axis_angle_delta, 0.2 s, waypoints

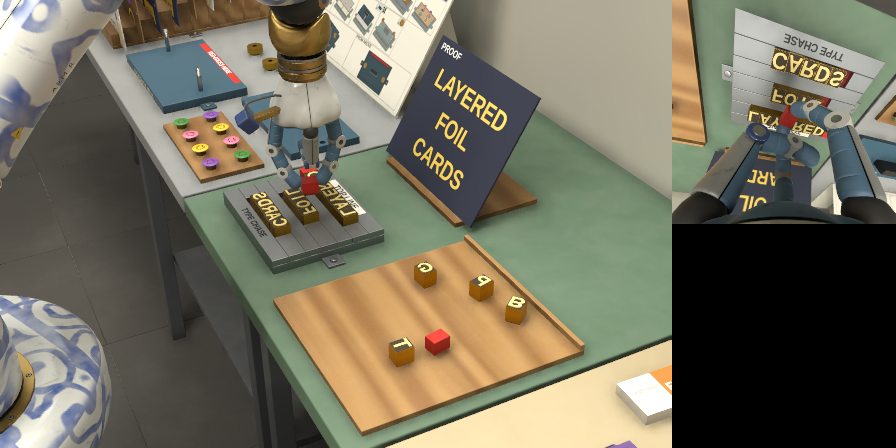R 583 9 66, -1 0 -100, 62 78 -1, 28, tips 0 28 102, 16 8 148, -17 9 147. Base. Camera -186 -734 689, 62 56 -54, 65 -76 -4

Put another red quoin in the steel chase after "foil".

position: 1.1 4.1 -0.5; rotation: 0.05 -0.02 1.00 10.6; gripper: 1.2; thumb: 0.0 0.0 0.0; index: -1.3 -0.2 -0.5; middle: 1.2 -0.2 -0.4
base: 0.0 0.0 0.0
